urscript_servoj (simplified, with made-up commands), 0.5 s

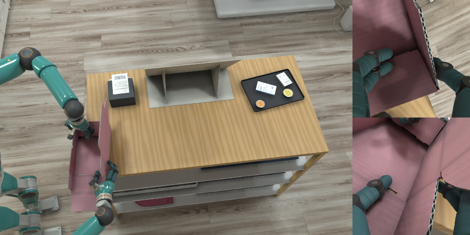R joints 53 47 -35 82 121 -57 -18, 538 -79 853, 8 93 -37, 86 12 49, 58, tips 0 -37 145, 12 38 147, -12 38 146. L joints 98 48 -76 95 93 -92 34, 470 111 874, -13 9 -99, -81 56 16, 53, tips 0 35 145, 12 -35 147, -12 -36 147. Torso joints 438. Base. Camera 697 -610 2203, 14 45 -88, 96 -27 1
right: servoj([0.9207, 0.8286, -0.6022, 1.4290, 2.1040, -0.9913, -0.3082])
right: rq_move(139)
right: set_thumb([0.000, -0.037, 0.145])
right: set_index([0.012, 0.038, 0.147])
right: set_middle([-0.012, 0.038, 0.146])
left: servoj([1.7094, 0.8297, -1.3284, 1.6569, 1.6253, -1.6066, 0.5853])
left: rq_move(147)
left: set_thumb([0.000, 0.035, 0.145])
left: set_index([0.012, -0.035, 0.147])
left: set_middle([-0.012, -0.036, 0.147])
set_torso([0.438])
set_base([0.000, 0.000, 0.0000])

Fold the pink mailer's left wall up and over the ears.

right: servoj([0.9108, 0.8200, -0.6102, 1.4225, 2.0825, -0.9807, -0.3341])
right: rq_move(103)
right: set_thumb([0.000, -0.056, 0.146])
right: set_index([0.012, 0.036, 0.147])
left: servoj([1.7191, 0.8026, -1.3739, 1.6697, 1.5462, -1.6250, 0.8340])
left: rq_move(153)
left: set_thumb([0.000, 0.033, 0.145])
left: set_index([0.012, -0.034, 0.146])
left: set_middle([-0.012, -0.033, 0.146])
set_torso([0.437])
set_base([0.000, 0.000, 0.0002])
